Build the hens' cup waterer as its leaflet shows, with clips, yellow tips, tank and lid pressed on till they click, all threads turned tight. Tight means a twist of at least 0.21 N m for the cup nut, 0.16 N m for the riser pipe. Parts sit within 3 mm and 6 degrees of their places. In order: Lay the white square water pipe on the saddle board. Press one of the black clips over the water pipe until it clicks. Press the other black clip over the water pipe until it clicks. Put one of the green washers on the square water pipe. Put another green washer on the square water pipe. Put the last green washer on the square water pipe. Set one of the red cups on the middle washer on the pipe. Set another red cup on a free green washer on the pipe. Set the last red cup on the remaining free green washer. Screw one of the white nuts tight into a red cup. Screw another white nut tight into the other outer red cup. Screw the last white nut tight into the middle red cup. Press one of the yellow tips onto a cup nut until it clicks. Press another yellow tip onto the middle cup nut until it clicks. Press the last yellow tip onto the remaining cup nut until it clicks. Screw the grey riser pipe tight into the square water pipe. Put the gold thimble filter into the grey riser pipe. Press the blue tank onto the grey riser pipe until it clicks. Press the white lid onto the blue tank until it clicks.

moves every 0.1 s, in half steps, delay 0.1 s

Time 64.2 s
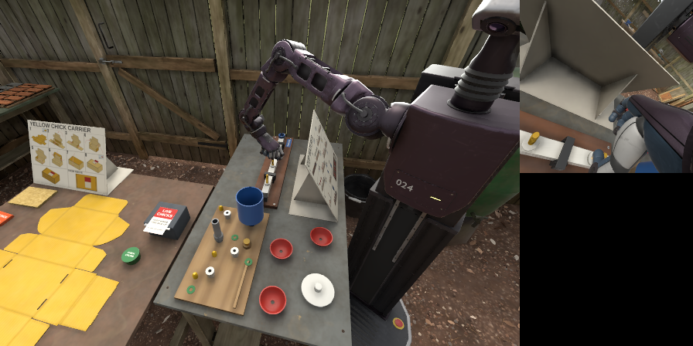C540 R510645447498600501584503446027t513512592i513567592m505536562r492533555l482533550e523549441

R520474409499554504500t500503499i500496500e537460508
R514496407496554505500t500504499i501495499m500500499l500500499
R504506407496556505500t500503500i500497499m500501500l501500500
R487508409498556506500t500504499i501495498m500500499
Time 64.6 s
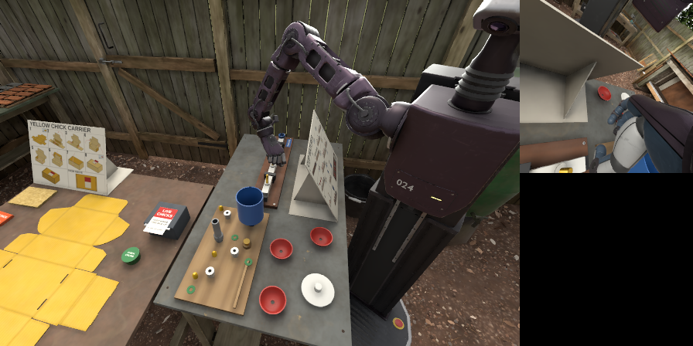C540 R513641429495600502557505418020t513516590i514561591m505536562r492533555l482533550e531538443

R473506411497554508500t500499500i500501500m500500501
R463504414495554509500
R458502414494554508500t500498501
R452500415493554510500
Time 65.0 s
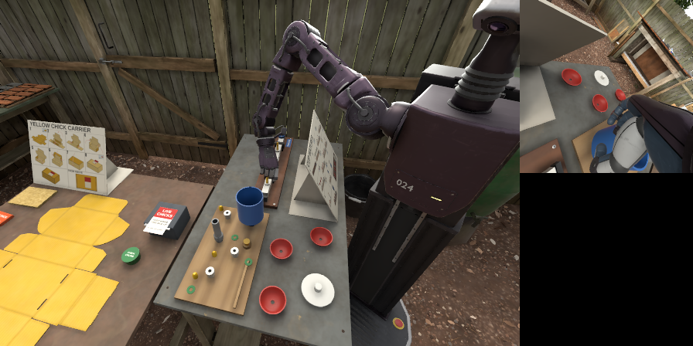C540 R507642412491600503522505403020t513517590i514561591m505536562r492533555l483533550e531538443

R449500413491554508500
R444498412492552507500
R440498411491552505500
R435498404489554504500
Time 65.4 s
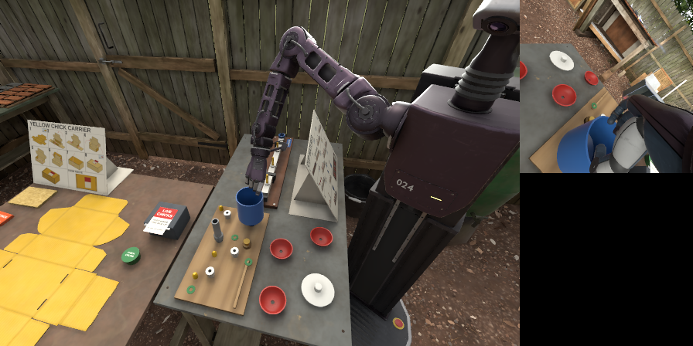C540 R497642395488599502485500401020t513516591i514562591m505537563r492533555l483533550e529542443

R428496399489554501500
R424496396490550497500
R421496393489548494500
R418496394490546493500
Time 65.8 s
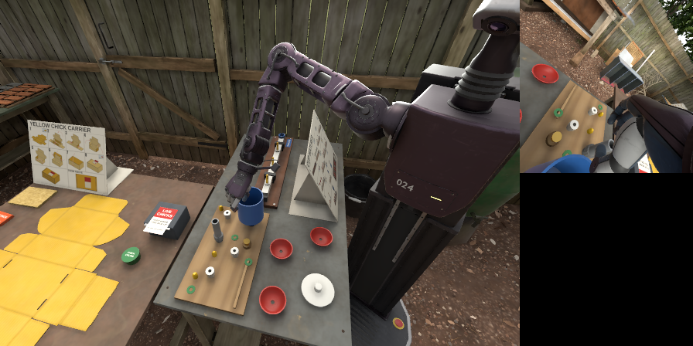C540 R482641375489599499450494413020t513516591i514562591m505537563r492533555l483533550e520552440

R415496394492542491500
R415496394491536488500
R415496394491532488500
R418508397494528488500
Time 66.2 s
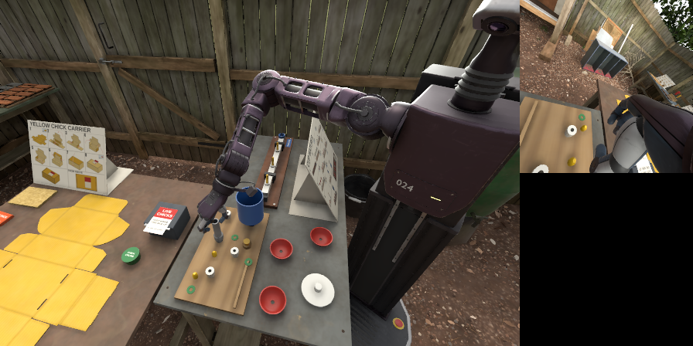C540 R465640354496600495428494431020t513516591i514562591m505537563r492533555l483533550e508568430

R423526403496526489500
R435560414496522489500
R448590433496520492500
R467612454496518495500e494572420
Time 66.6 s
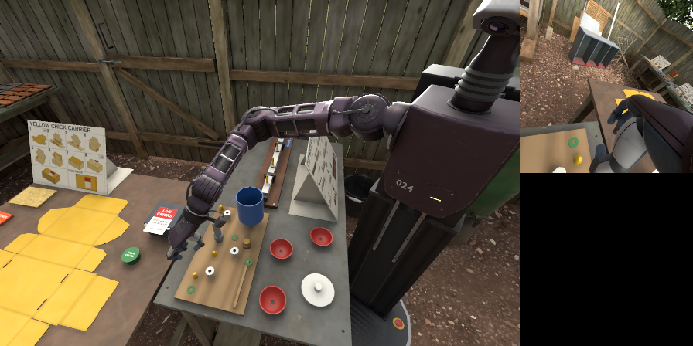C540 R450649335504600492417499444020t513516591i514562591m505537563r492533555l483533550e500588412

R479620471497516498500
R491610485498514499500
R499590492500510500500
R501564496500506503500
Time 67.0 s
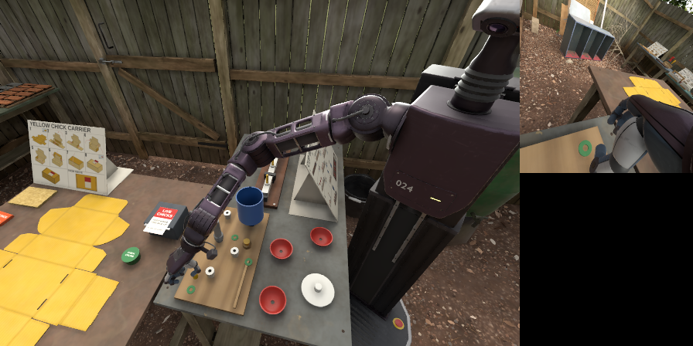C540 R446671330507599489411501454020t513516591i514562591m505537563r492533555l483533550e500601398

R504542498
R503522500
hold
R503500500500500500500
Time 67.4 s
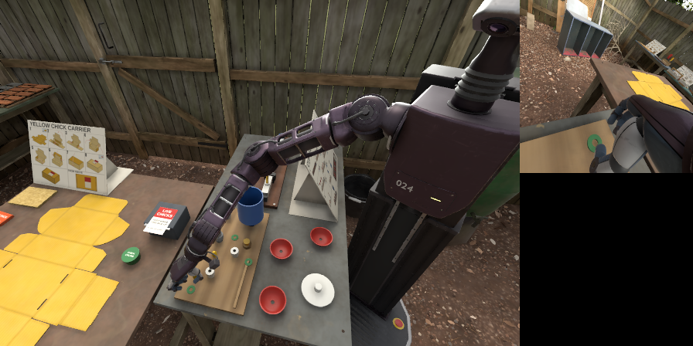C540 R446678330505599489411500455020t513516591i514562591m505537563r492533555l483533550e502607394

hold
hold
R503512500
R503526500
R504534501
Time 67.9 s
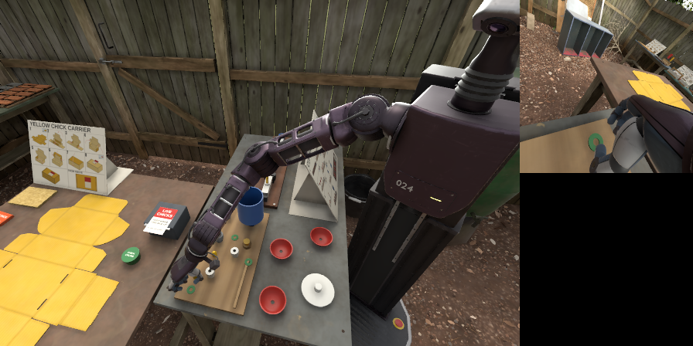C540 R446680330506599489411500455020t513516591i514562591m505537563r492533555l483533550e502607393

R504530501
R504522498
R503512500
hold
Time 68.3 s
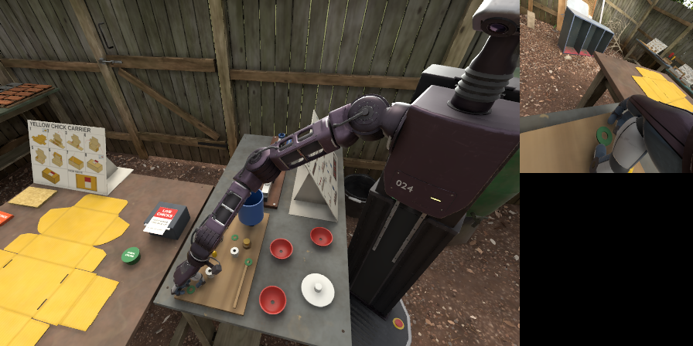C540 R446686330506599489411500455020t513516591i514562591m505537563r492533555l483533550e504610390

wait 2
R501500498500502500500t501505500i500496500
hold
Ri501496500
Ri500496500
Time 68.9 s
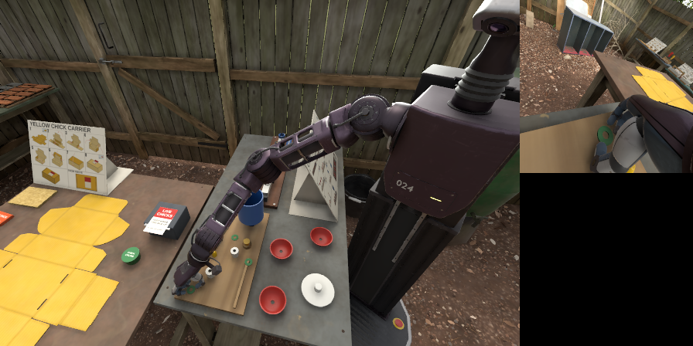C540 R446686330506599489410500456016t514519590i514559591m505537563r492533555l483533550e504611389

Rt500502500i500496500
Rt500498500i501496500
Rt500496500i501496500
Rt500498500i500499500
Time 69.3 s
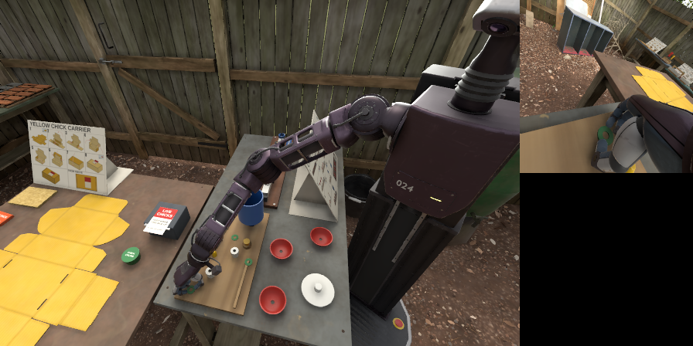C540 R446686330506599489410500456011t514522590i515555591m505537563r492533555l483533550e504611389

Rt500503500i500499500m500500499
R503500500t500505499i500499499m500500497r500500498l500500498
Rt500503500
Ri500497499m500500497r500500497l500500498
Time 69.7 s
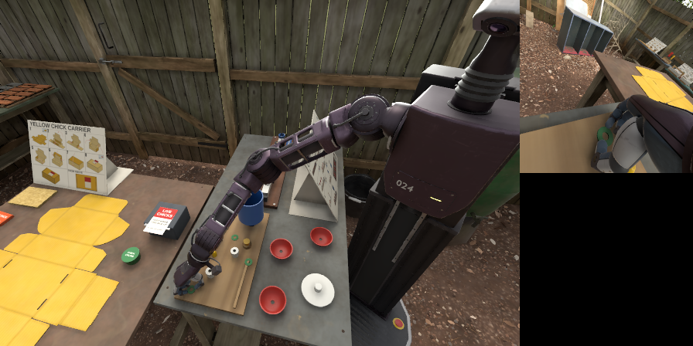C540 R446686330506599489410500456011t514521590i515554591m505537561r492533555l482533550e504611389

Rm500500497l500500498
Rt500502499i500495498r500501498
Rt500503499i501495498m500500497r500501498l500500498
Rt500504499i501494498
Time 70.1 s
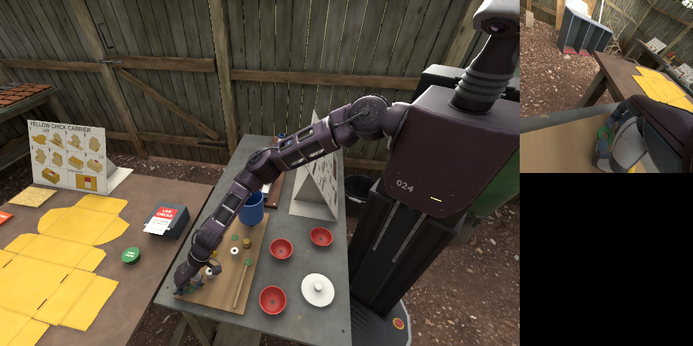C540 R446686330506599489410500456011t514522590i515555591m505537557r492534551l482533547e504611389

R500492500m500500497r500500498l501501498e501490498
R500476500t500504498r500500498e501474498
R501456498l500501498e499458502
R504446498m500501499r500501498e498452506
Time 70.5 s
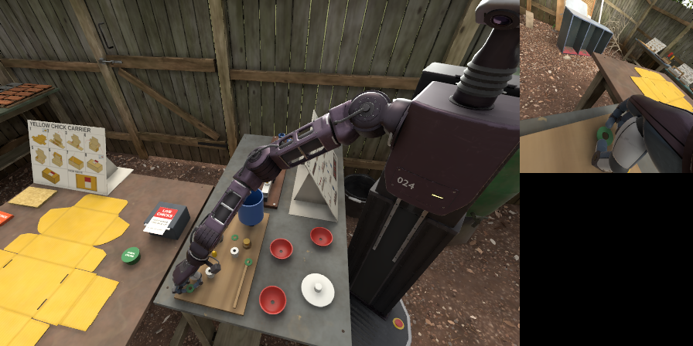C540 R446683330506599489410500456011t514522591i515554592m505537554r492534549l482534545e504608389

R504446501e498454506
R503452500e500456503
R503460500e501460498
R503474500e503468490
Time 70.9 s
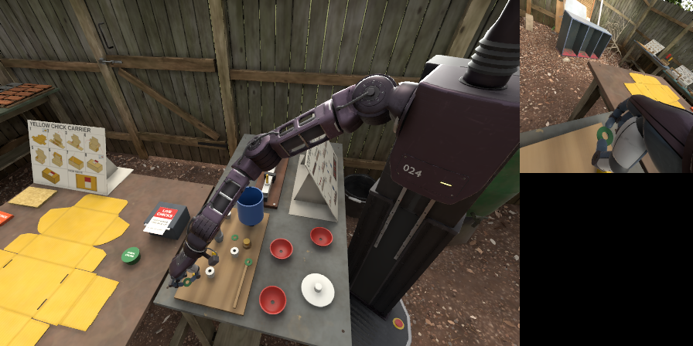C540 R446673330505599489410500456011t514522591i515554592m505538554r492535548l482534543e503599390

R503490500m500500499r500501499l500501499e503484492
hold
hold
hold
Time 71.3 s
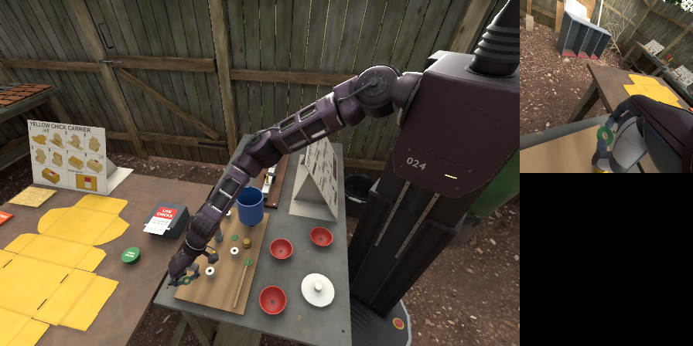C540 R446671330506599489410500456011t514522591i515554592m505538553r492536547l482535543e504595389

hold
R503486500
R503474500500498500500
R504460501500496500500
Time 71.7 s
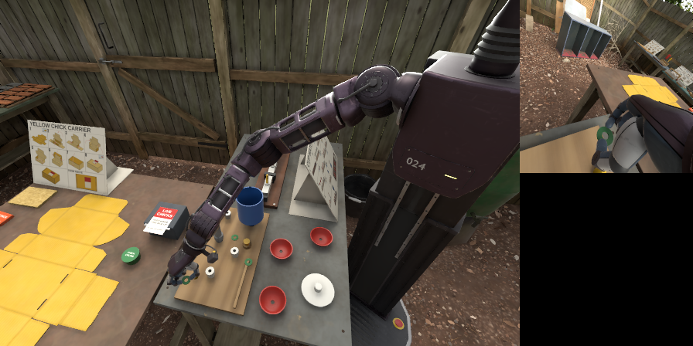C540 R446669330506599489410500456011t514522591i515554592m505538553r492536547l482535543e504595390

R504450501498494499500
R503434502498494499500
R505422504498492499500
R508408509497490500500
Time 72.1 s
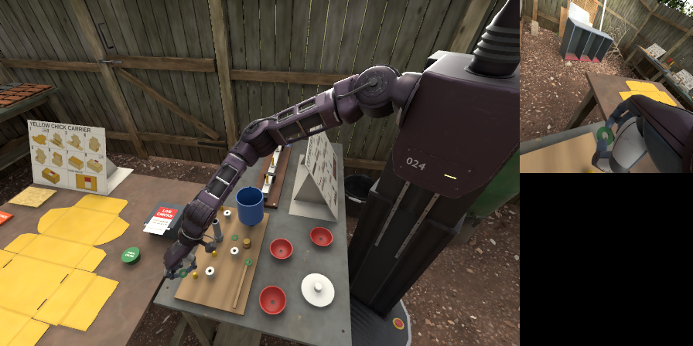C540 R446658330506599489412500452011t514522591i515554592m505538553r492536547l482535543e502590395

R512400514496488499500
R516396522496486499500
R521398529496486499500
R529406540496486499500
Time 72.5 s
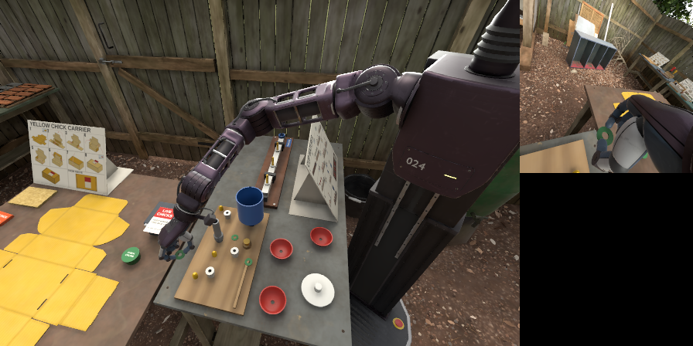C540 R448638334507599487416499445011t514522591i515554592m505538553r492536547l482535543e500579406

R535418552493486500500
R546444568493488500500
R553468581493490500500
R558488588493490500500
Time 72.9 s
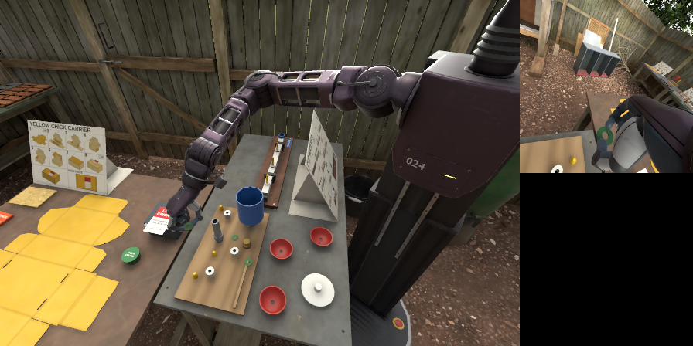C540 R456624345508598483422495438011t514522591i515554592m505538553r492536547l482535543e503564421

R559500591493492500500
R559506591494492498500
R557506590494494498500
R557506590
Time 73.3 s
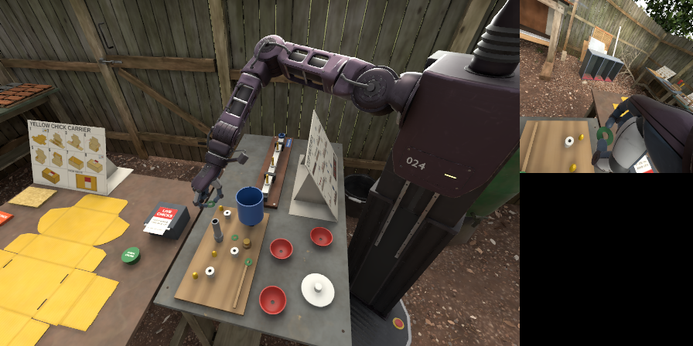C540 R467623364509597479425493434011t514522591i515554592m505538553r492536547l482535543e510546433

R559508591497498498500e528430509
R558508588
R557508590501498496500
R556506588
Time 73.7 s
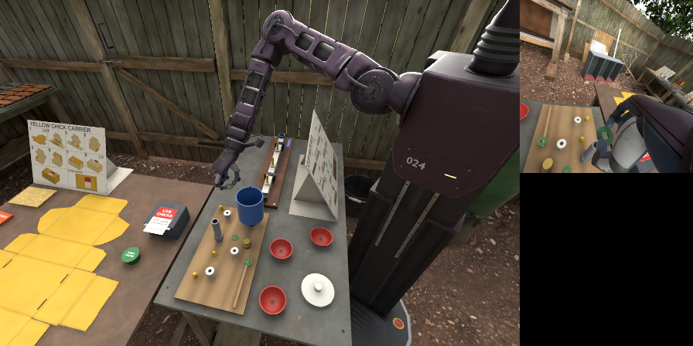C540 R478624383510597477426492433011t514522591i515554592m505538553r492536547l482535543e517532436

R554506587501498496500
R553508591502498497500
R550506592504498495500
R549506593504498495500
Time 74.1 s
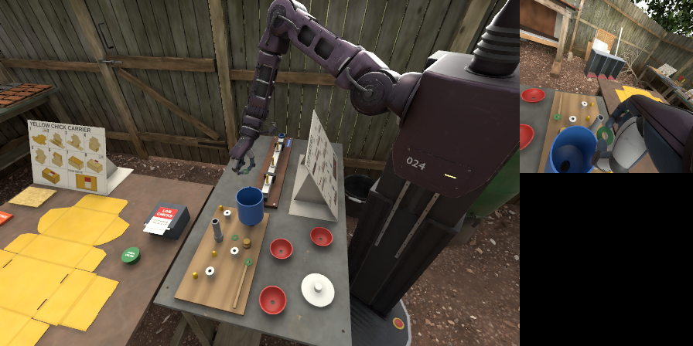C540 R489626402512597478427494432011t514522591i515554592m505538553r492536547l482535543e520524435

R548506592504498495500
R546514591504498495500
R546524588504496495500
R540544579
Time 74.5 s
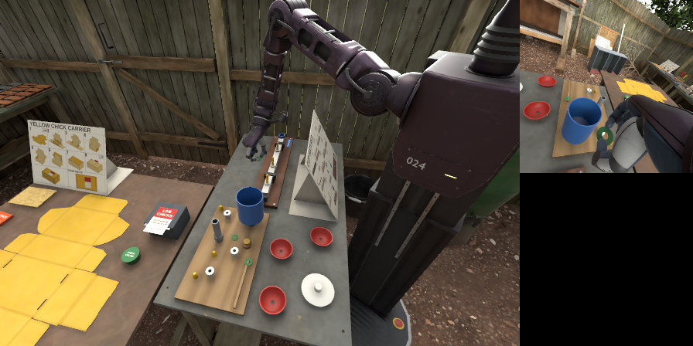C540 R498628422515597480427497431011t514522591i515554592m505538553r492536547l482535543e521523435

R534564567502496497500
R525578550t498504498
R516580532502496497500
R509576517
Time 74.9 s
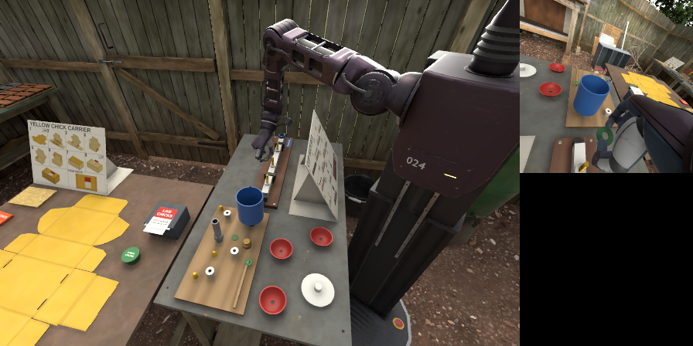C540 R505641435518597481429499429011t514522591i515554592m505538553r492536547l482535543e517536437

R507570508
R503560502
R503550500500498500500
R501538498
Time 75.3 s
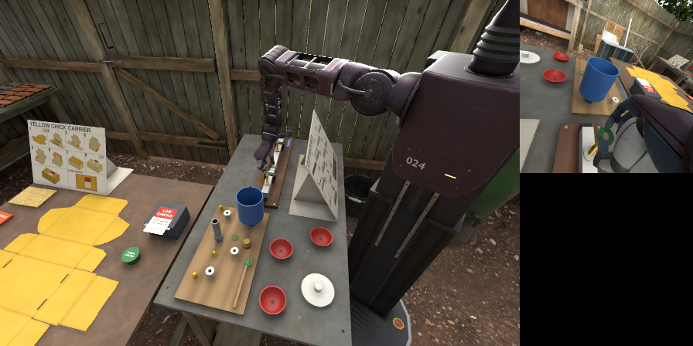C540 R506655437519596481430500429011t512523591i515554592m505538553r492536547l482535543e513553436

R501528498
R500514497
Rt501504498
hold
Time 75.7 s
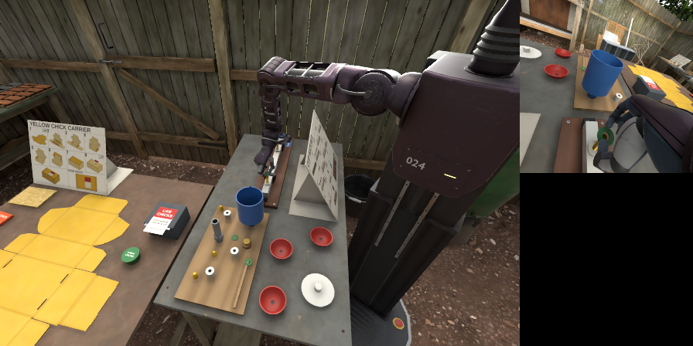C540 R506660437519596481431500428011t512523591i515554592m505538553r492536547l482535543e512560435

hold
R500500497
R498502496
hold
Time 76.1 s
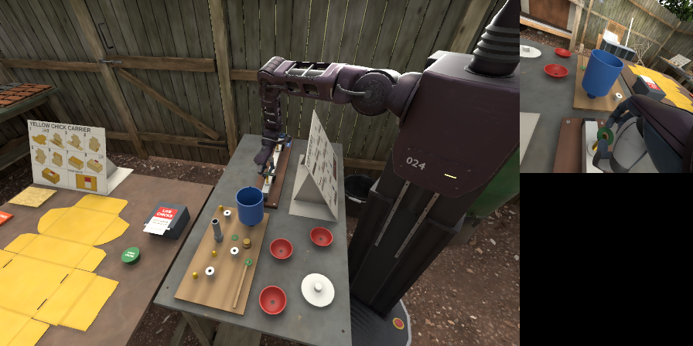C540 R506660437519596481431500428011t513523591i515554592m505538553r492536547l482535543e512560435

hold
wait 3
R501502498
R501506498
R501508498
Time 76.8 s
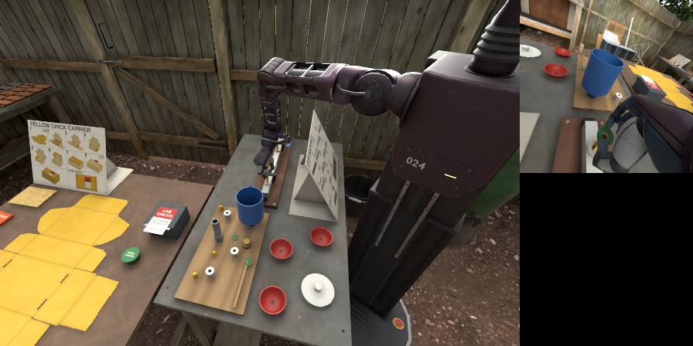C540 R505661437519596481431500428011t513523591i515554592m505538553r492536547l482535543e512560435

R500508497
R501508496
R502508497
R501506498
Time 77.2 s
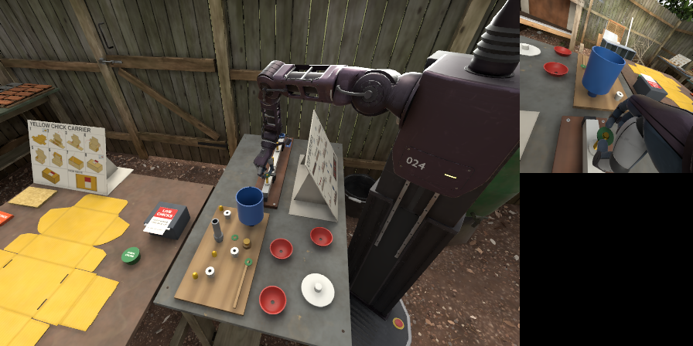C540 R505663437519596481431500428011t513522591i515554592m505538553r492536547l482535543e512562434

hold
hold
hold
R501504498
R501510498
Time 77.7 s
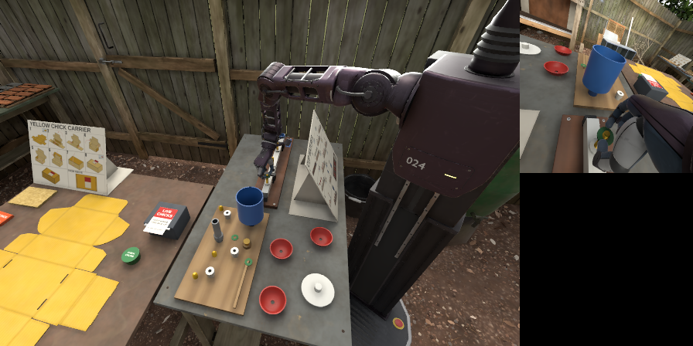C540 R505663437519596481431500428011t513522591i515554592m505538553r492536547l482535543e512563434

R501516496
R500518497
R500520497
R501520498
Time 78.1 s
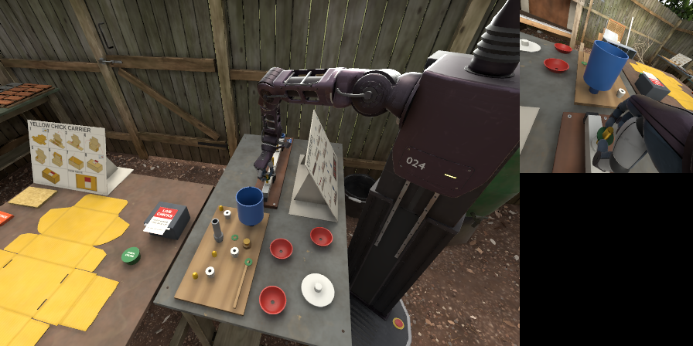C540 R505667437519596481431500428011t513522591i515554592m505538553r492536547l482535543e512567433

R502520497
R502520497
R500516497
R500512497
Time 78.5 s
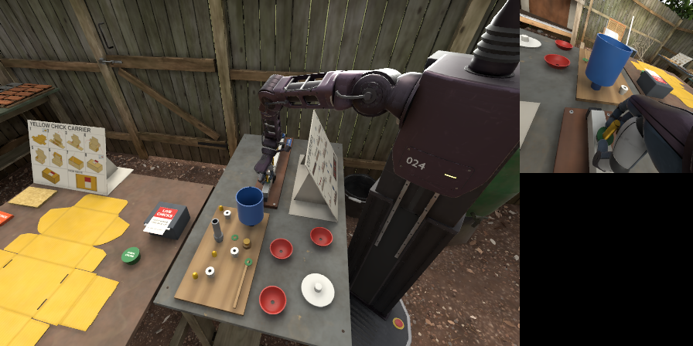C540 R506671437519596481431500428011t513522591i515554592m505538553r492536547l482535543e513572432

hold
R501502498
hold
hold
hold
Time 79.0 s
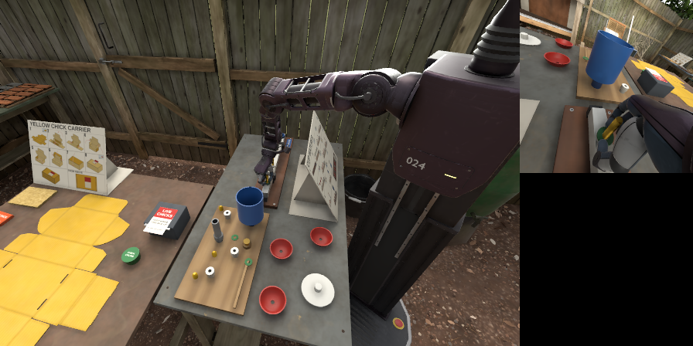C540 R505673437519596481431500428011t513522591i515554592m505538553r492536547l482535543e513574432

Rt501502499i501497499
Rt500500499i500499500
Rt500498500i500502500
Rt499495501i499505500
Rt499493501i499508500m500499502r500500501l500500501
